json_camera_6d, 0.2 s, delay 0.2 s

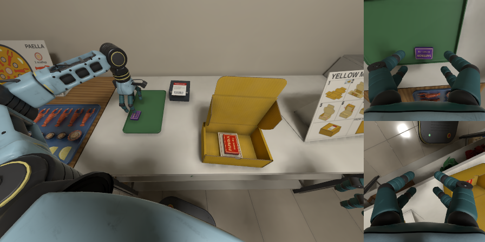R 422 194 293, -23 54 81, -91 -41 2, 36, tips 19 -26 131, 19 26 131, -19 26 131, -19 -26 131. L -232 -84 584, 0 62 78, -10 78 -62, 73, tips 18 45 131, 19 -44 131, -19 -45 131, -19 44 131. Base. Head 20 52. Camera 506, 0 -62 -78
{"right": {"position": [0.422, 0.194, 0.293], "rotation": [-0.348, 0.735, -0.582, -0.910, -0.414, 0.021], "gripper": 0.036, "thumb": [0.019, -0.026, 0.131], "index": [0.019, 0.026, 0.131], "middle": [-0.019, 0.026, 0.131], "ring": [-0.019, -0.026, 0.131]}, "left": {"position": [-0.232, -0.084, 0.584], "rotation": [0.995, 0.075, -0.059, -0.095, 0.778, -0.621], "gripper": 0.073, "thumb": [0.018, 0.045, 0.131], "index": [0.019, -0.044, 0.131], "middle": [-0.019, -0.045, 0.131], "ring": [-0.019, 0.044, 0.131]}, "base": [0.000, 0.000, 0.000], "head": [0.356, 0.900]}

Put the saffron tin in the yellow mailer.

{"right": {"position": [0.422, 0.194, 0.293], "rotation": [-0.348, 0.735, -0.582, -0.910, -0.415, 0.020], "gripper": 0.037, "thumb": [0.019, -0.026, 0.131], "index": [0.019, 0.026, 0.131], "middle": [-0.019, 0.026, 0.131], "ring": [-0.019, -0.026, 0.131]}, "left": {"position": [-0.229, -0.062, 0.613], "rotation": [0.995, 0.075, -0.059, -0.096, 0.778, -0.621], "gripper": 0.074, "thumb": [0.018, 0.045, 0.131], "index": [0.019, -0.045, 0.131], "middle": [-0.019, -0.045, 0.131], "ring": [-0.019, 0.045, 0.131]}, "base": [0.000, 0.000, 0.000], "head": [0.356, 0.900]}
